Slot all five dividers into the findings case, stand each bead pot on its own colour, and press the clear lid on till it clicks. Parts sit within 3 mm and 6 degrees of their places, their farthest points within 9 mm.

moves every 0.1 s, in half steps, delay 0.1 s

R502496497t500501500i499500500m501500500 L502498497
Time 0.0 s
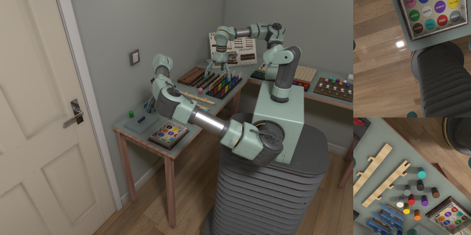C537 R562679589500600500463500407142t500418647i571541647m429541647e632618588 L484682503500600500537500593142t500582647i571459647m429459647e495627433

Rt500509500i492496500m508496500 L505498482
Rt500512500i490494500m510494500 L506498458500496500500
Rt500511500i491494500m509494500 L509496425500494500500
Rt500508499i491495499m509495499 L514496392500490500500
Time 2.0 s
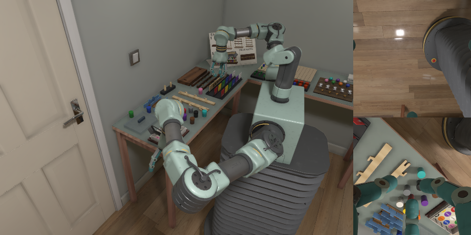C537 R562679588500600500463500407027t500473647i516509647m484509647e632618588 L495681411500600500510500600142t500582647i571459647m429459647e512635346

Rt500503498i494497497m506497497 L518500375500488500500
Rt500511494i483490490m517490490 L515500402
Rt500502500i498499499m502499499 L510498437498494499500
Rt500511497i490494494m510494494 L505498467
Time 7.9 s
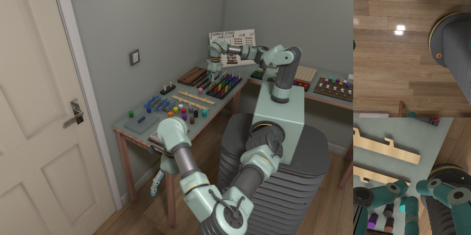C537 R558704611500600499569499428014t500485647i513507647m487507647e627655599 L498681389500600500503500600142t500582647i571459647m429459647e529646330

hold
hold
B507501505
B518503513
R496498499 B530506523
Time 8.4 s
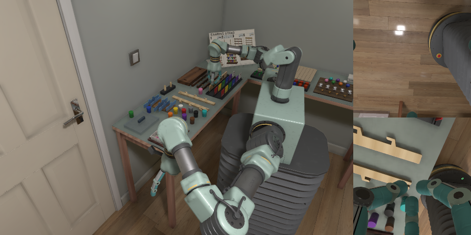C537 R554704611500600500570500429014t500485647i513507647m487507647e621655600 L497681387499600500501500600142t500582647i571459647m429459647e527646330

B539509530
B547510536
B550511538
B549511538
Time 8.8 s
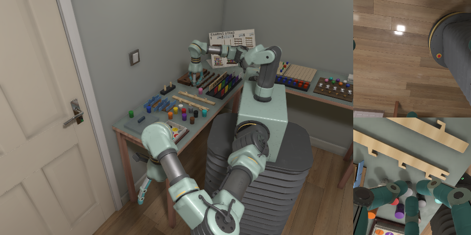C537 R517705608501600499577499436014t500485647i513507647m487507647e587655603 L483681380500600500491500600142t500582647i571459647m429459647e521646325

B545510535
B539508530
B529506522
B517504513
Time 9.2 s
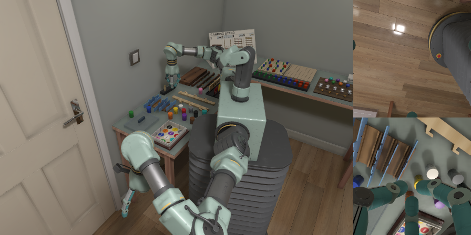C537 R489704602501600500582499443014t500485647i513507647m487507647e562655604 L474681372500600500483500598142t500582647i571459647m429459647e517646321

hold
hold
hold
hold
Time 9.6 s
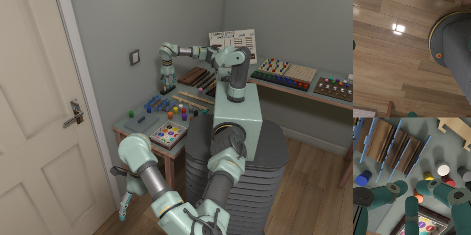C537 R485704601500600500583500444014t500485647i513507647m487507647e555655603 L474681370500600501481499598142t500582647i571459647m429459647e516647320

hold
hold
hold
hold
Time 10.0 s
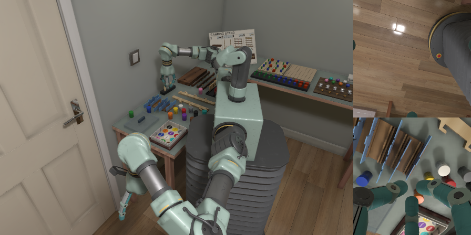C537 R484705601501600500583499444014t500485647i513507647m487507647e554655603 L473681370501600500481500598142t500582647i571459647m429459647e516646320

hold
hold
hold
hold
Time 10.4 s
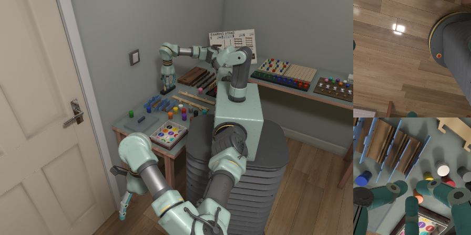C537 R485704601500600500583500444014t500485647i513507647m487507647e554655603 L473681370500600500481500598142t500582647i571459647m429459647e516646320

hold
R487510508
R472524520
R448544535
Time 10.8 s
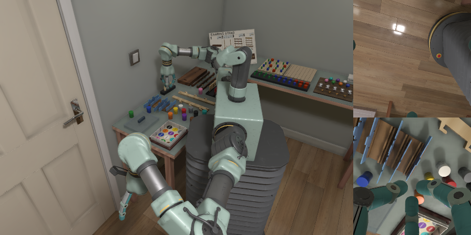C537 R483706602500600500583499444014t500485647i513507647m487507647e552655603 L473681370500600500481500598142t500582647i571459647m429459647e516646320

R427562548
R413574555
R405580560502500501500
R408582559
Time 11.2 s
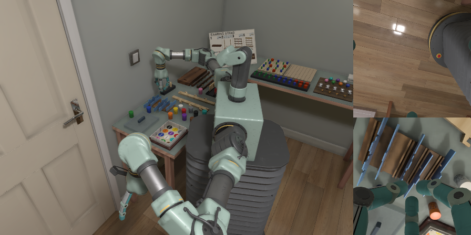C537 R470717610501600499583499444014t500485647i513507647m487507647e539658600 L473681370500600500481500598142t500582647i571459647m429459647e516646320

R415578556
R436568542
R459554526
R481534514
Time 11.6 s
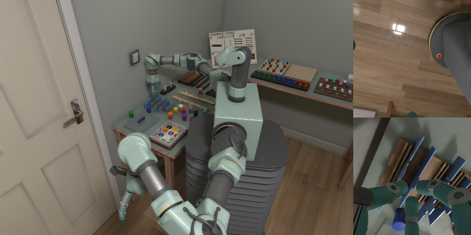C537 R458728618501600499583499444014t500485647i513507647m487507647e526662596 L473681371500600500481500598142t500582647i571459647m429459647e516646320

hold
hold
hold
hold
hold
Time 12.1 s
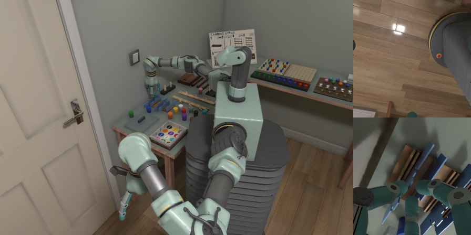C537 R457731619500600500583500444014t500485647i513507647m487507647e522664594 L473681370500600500481500598142t500582647i571459647m429459647e516646320

hold
R501496498
hold
hold
R501496498
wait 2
R504506498
R504514498
R504522498
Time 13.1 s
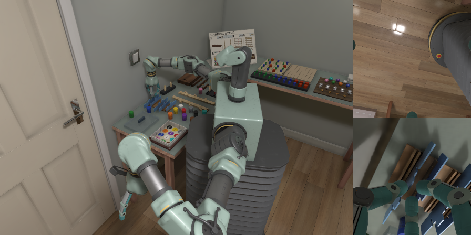C537 R456732619500600500583500444014t500485647i513507647m487507647e522664594 L473681370500600500481500598142t500582647i571459647m429459647e516646320

R503522499
hold
hold
R501500498
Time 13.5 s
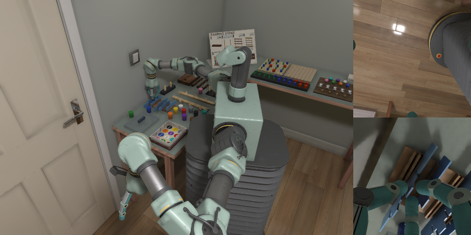C537 R457735619500600500583500444014t500485647i513507647m487507647e522666593 L473681370500600500481500598142t500582647i571459647m429459647e516646320

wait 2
Rt500505500i495498500m505498500
hold
Rt500505500i495497500m505497500
Rt500505500i495497500m505497500
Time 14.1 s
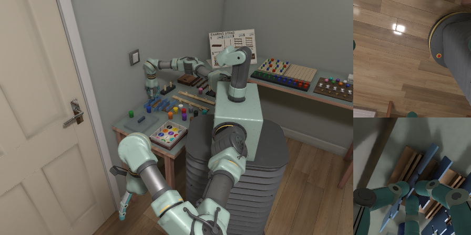C537 R456736619500600500583500444007t500489647i510506647m490506647e522667593 L473681370500600500481500598142t500582647i571459647m429459647e516646320

Rt500500499m501499499
Rt500505497i492495495m508495495
Rt500511493i487492490m514492490
Rt500515492i483490487m517490488
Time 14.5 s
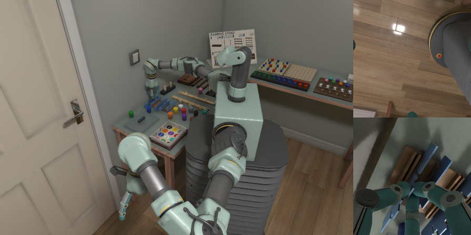C537 R456736619500600500583500444003t500489647i507504648m492505647e522667593 L473681370500600500481500598142t500582647i571459647m429459647e516646320

R503490499i485491489
R503480499m515490490
R503462499
R503444499i486490489m514490490
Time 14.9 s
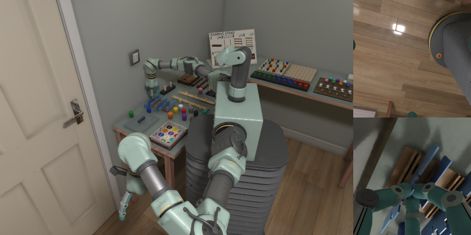C537 R457735619500600500583500444000t500491646i506504646m494504646e522666593 L473681370500600500481500598142t500582647i571459647m429459647e516646320

R508428484
R520420458
R535430422502500501500
R550454389
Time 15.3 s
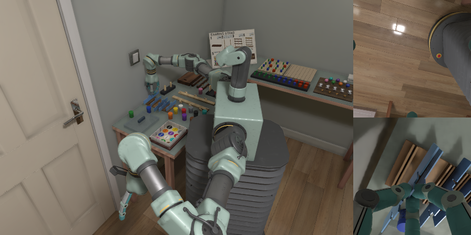C537 R458723616500600500583500444000t500491646i506504646m494504646e527660596 L473681370500600500481500598142t500582647i571459647m429459647e516646320

R560478367
R565492356501500498500
R566498349501500498500
R566500349i486489490m514489490
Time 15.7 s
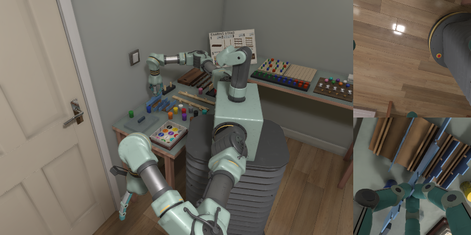C537 R465720598499600502583501444000t500491646i506504646m494504646e536659600 L473681370500600500481500598142t500582647i571459647m429459647e516646320

R564500348
R566502349501500498500
R567500348
R566500349
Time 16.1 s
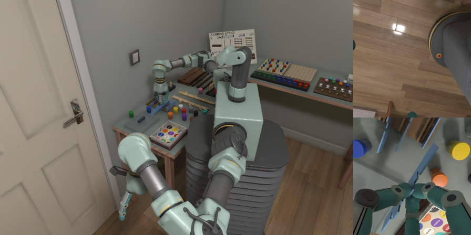C537 R477720571500600503583502444000t500491646i506504646m494504646e539661600 L473681370500600500481500598142t500582647i571459647m429459647e516646320

R566500349
R565500351500500500500m513489491e431508474
R563504354
R561514365501500498500
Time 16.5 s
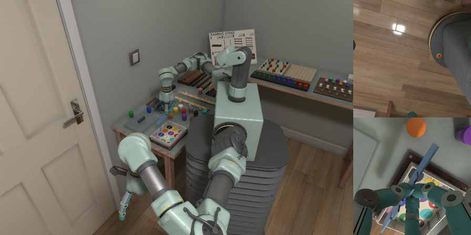C537 R485720549500600504583502444000t500491646i506504646m494504646e533662599 L473681370500600500481500598142t500582647i571459647m429459647e516646320

R550526392
R533538433
R517536468
R507524490i487489490m512488490
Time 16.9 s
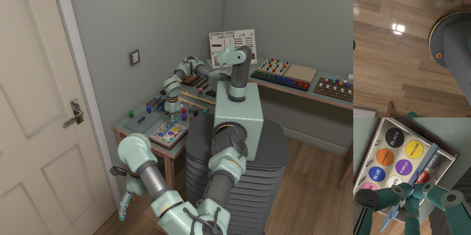C537 R493724530501600505583502444000t500491646i506504646m494504646e520666592 L473681370500600500481500598142t500582647i571459647m429459647e516646320

hold
hold
hold
hold
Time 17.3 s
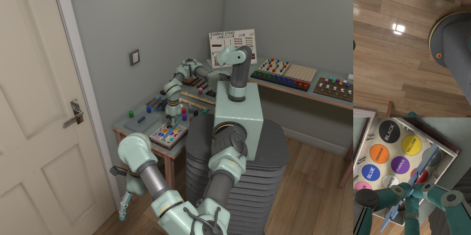C537 R494727529501600504583502444000t500490646i506503646m494503646e519668592 L473681370500600500481500598142t500582647i571459647m429459647e516646320

hold
hold
R502500504
hold
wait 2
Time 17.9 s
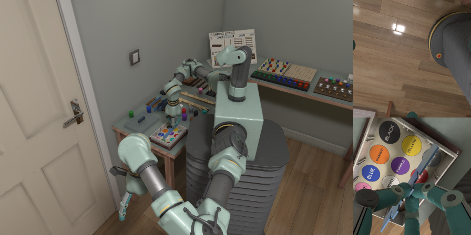C537 R494727529501600504583502444000t500490646i506503646m494503646e519668592 L473681370500600500481500598142t500582647i571459647m429459647e516646320

hold
R502500501499502502500
R500502500497502501500
R500506500t500515492i488489490m511488491
R500508500
R502508501
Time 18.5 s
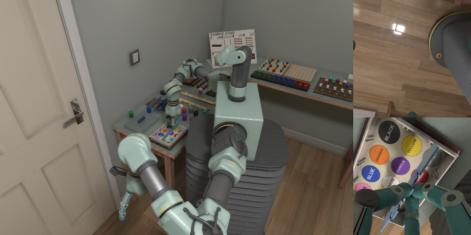C537 R494728529501600503583501444000t500490646i506503646m494503646e520669592 L473681370500600500481500598142t500582647i571459647m429459647e516646320

R503508499
R501506498
hold
R501502498496500502500
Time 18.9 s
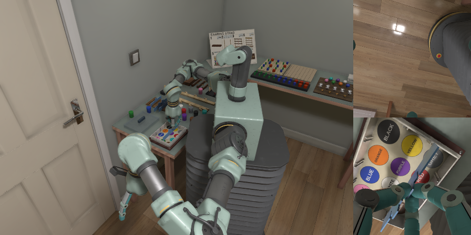C537 R494729529501600503583501444000t500490646i506503646m494503646e520670592 L473681370500600500481500598142t500582647i571459647m429459647e516646320

R502504501495500504500
R503506502495500504500
R504506505495500504500
Rt500515491i489489491
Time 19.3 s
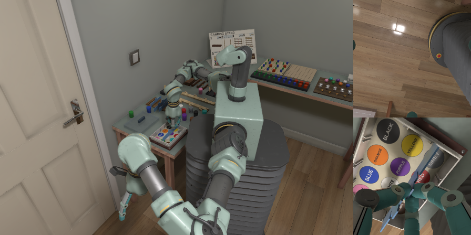C537 R493730529499600501583501444000t500490646i506503646m494503646e521671593 L473681370500600500481500598142t500582647i571459647m429459647e516646320

hold
Rt500514493i485491489m516491489
hold
hold
hold
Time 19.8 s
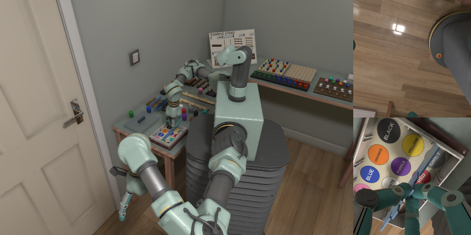C537 R493730529498600500583501444000t500491646i506504645m494504646e523671593 L473681370500600501481500598142t500582647i571459647m429459647e516646320

R504506501499500504500
R504510501
R504514501
R503518502499500502500
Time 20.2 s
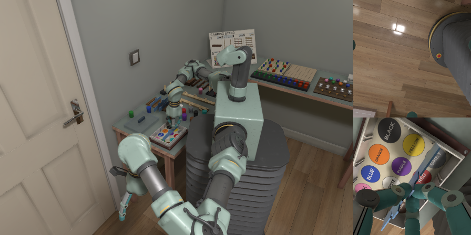C537 R493731529496600500582503443000t500491646i506504645m494504646e524671594 L473681370500600501481500598142t500582647i571459647m429459647e516646320

R503520502
R503520502
R503522502
R503522502
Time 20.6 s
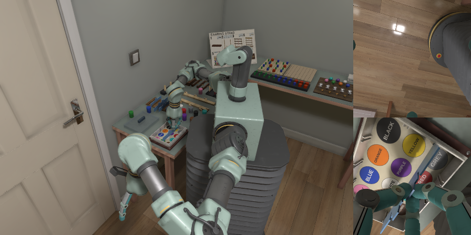C537 R494733529495600499582504443000t500491646i506504645m495504645e524672594 L473681370500600501481500598142t500582647i571459647m429459647e516646320

R503524502
R502524501
R502526501
R502498501
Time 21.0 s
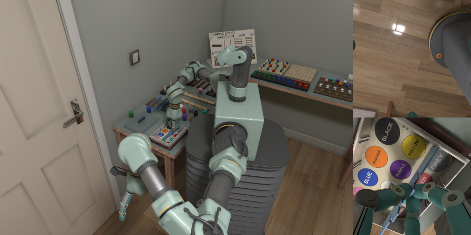C537 R494734529495600499582504443000t500491646i506504645m495504645e525673594 L473681370500600501481500598142t500582647i571459647m429459647e516646320

hold
hold
hold
hold
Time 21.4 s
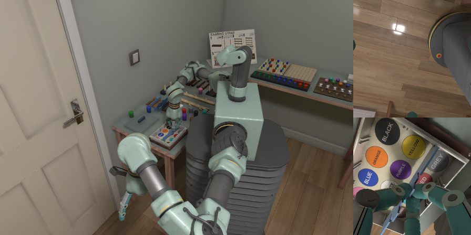C537 R493734529496600499582503443000t500491646i506504645m495504645e524673594 L473681370500600500481500598142t500582647i571459647m429459647e516646320

hold
R503496499t500507496i491494494m509494494
R503494499t500501500i499499500m501499500
Rt500499500i501501500m499501500
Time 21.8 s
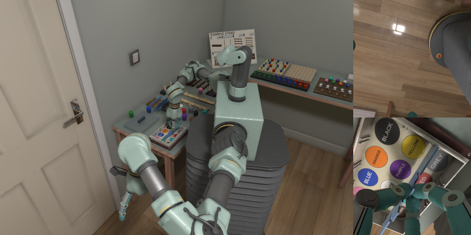C537 R494733529496600499582503443001t500490646i507504646m494504646e524673594 L473681370500600500481500598142t500582647i571459647m429459647e516646320

Rt500498500i502501500m498501500
Rt500497499i503501499m497501499
R502494501t500497499i503501499
R502480501m498501500
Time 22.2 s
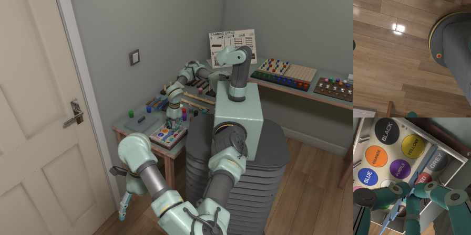C537 R494733529496600499582503443006t500487646i509506646m492506645e524673594 L473681370500600500481500598142t500582647i571459647m429459647e516646320

R499466497501500498500t500499500i502501500m497501500
R493464474501500496500i502501501m497501501
R485472450502500494500t500499501i502501501m497501501
R482486440502500494500
